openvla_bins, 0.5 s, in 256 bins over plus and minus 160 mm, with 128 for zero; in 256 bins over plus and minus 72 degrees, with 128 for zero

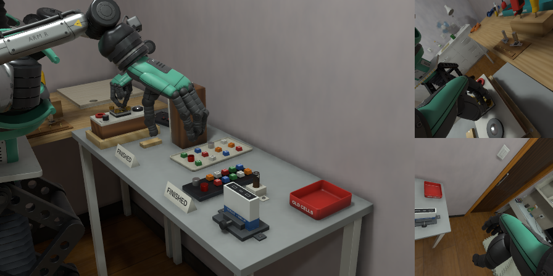R -58 -14 823, 4 92 38, 98 3 -19, 60, tips 15 9 124, 21 84 125, 4 84 125, -12 85 122, -27 87 109. L -305 -126 1693, 2 92 38, 89 -20 42, 0, tips 9 -43 121, 25 -59 126, 6 -53 124, -10 -43 56, -22 -42 51. Base. Camera 645, -3 -92 -39

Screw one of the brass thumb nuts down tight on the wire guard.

128 128 128 128 128 128 161 128 128 128 128 128 128 128 128 128 128 128 128 128 128 128 128 119 124 128 128 128 59 127 149 133 129 113 130 128 114 131 128 130 135 128 130 135 128 128 128
